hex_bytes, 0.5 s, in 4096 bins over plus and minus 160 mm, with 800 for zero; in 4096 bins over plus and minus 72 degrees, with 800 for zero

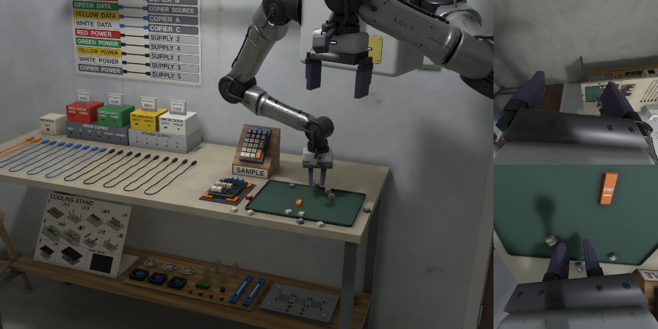R 235 735 1817, 0 100 0, -100 0 5, 27. L 175 262 1125, 0 100 0, -79 0 62, 94. Base. Camera 800, 0 35 94, 100 -1 0

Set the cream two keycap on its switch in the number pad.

81D5B090D7F77FA649B7B800800800800800800000800800800
